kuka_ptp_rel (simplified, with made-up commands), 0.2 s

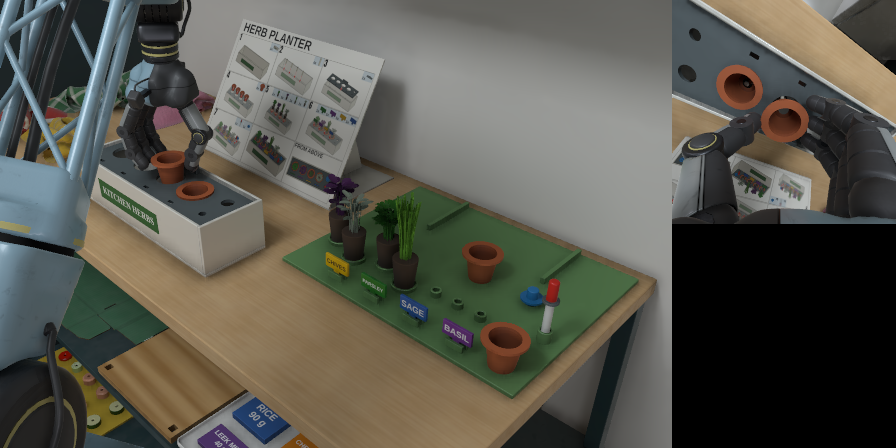R joints -2 41 25 84 -16 58 -59, 777 252 138, -1 4 -100, 1 100 4, 60, tips 0 -42 176, 30 37 178, 0 42 178, -30 37 178. Torso joints 504. Base. Camera -190 -374 662, 81 27 -51, 31 -95 0

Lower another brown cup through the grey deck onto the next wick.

PTP_REL {A1 -0.10, A2 0.62, A3 -0.24, A4 0.52, A5 -0.26, A6 -1.13, A7 0.15}
GRIP(45.0)
